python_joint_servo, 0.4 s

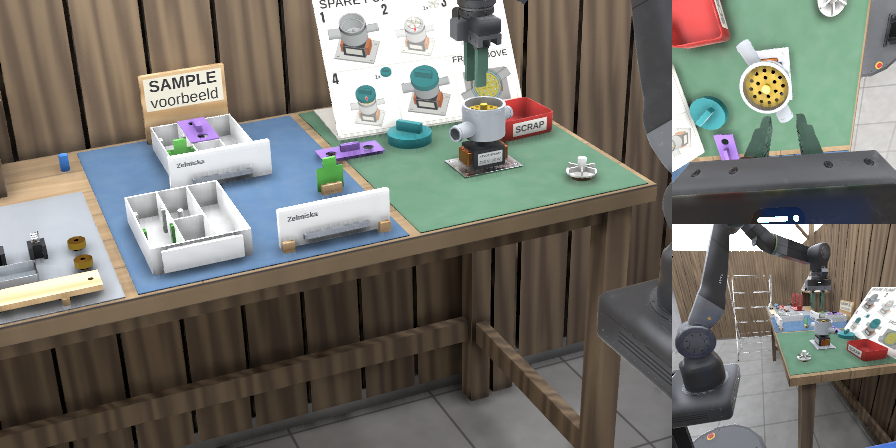R joints -23 30 69 0 81 -66, 566 146 191, 0 0 -100, -100 2 0, 30. Torso joints 404. Base. Camera -1159 1039 850, 85 -30 -44, -35 -93 -5
arm.servo_j([-0.404, 0.525, 1.197, 0.003, 1.416, -1.150])
arm.gripper.move(0.030)
torso.move(0.404)
base.move(0.000, 0.000, 0.000)

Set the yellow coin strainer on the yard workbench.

arm.servo_j([-0.346, 0.573, 1.193, 0.001, 1.375, -0.379])
